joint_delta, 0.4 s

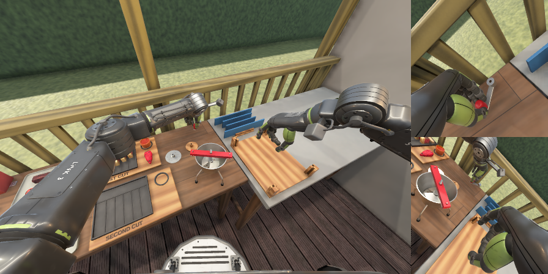R joints 73 73 -57 130 -96 72 -158, 399 -227 215, 0 0 -100, 82 57 0, 27, tips 15 22 124, 21 94 126, 6 33 110, -12 70 122, -28 72 109. L joints 80 7 -87 58 45 -75 76, 657 37 76, 0 0 -100, -95 -31 0, 10, tips 14 -36 125, 22 -59 126, 4 -63 127, -12 -73 122, -28 -76 109. Torso joints 284. Base. Camera 103 -4 559, 69 -1 -72, -2 -100 0

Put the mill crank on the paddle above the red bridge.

R498501499500498498499499t500500500i500500500m500500500r500500500l500501500 L523608509692546528405490t500491497i499506498m500504499r500500500l500500500 T501
